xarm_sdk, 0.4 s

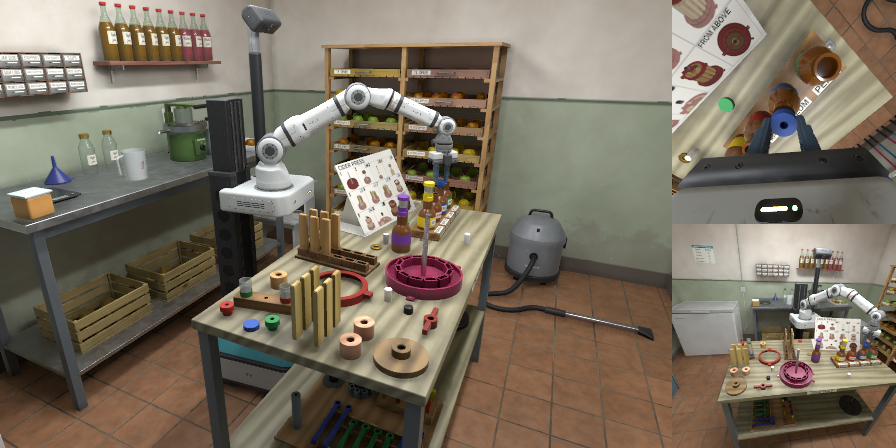R 719 233 176, 0 0 -100, 79 61 0, 34. Base. Camera 897 -1569 647, -31 88 -35, 94 34 0
arm.set_servo_cartesian([719.2, 232.6, 176.0, -179.8, -0.2, 127.9])
arm.set_gripper_position(265)
base.move(0.0, 0.0, 0.0)

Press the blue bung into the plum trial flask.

arm.set_servo_cartesian([718.1, 232.7, 159.0, -179.9, -0.3, 127.9])
arm.set_gripper_position(212)
